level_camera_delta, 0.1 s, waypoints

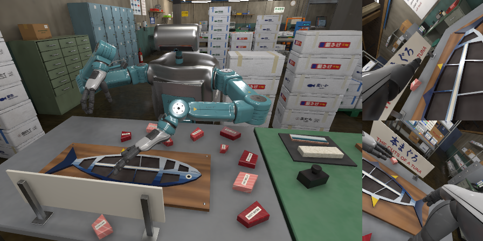R -337 299 696, 0 100 0, -37 0 -93, 96, tips 15 -12 123, 21 106 124, 4 106 125. L -131 430 469, -17 96 -22, 71 27 65, 28, tips 55 -104 75, 26 -140 101, 4 -153 102. Base. Camera 492, -1 48 88, 100 2 0

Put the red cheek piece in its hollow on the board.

R500500500500500500500 L478531492498470504501t500500500i501498497m500500500 B501500500
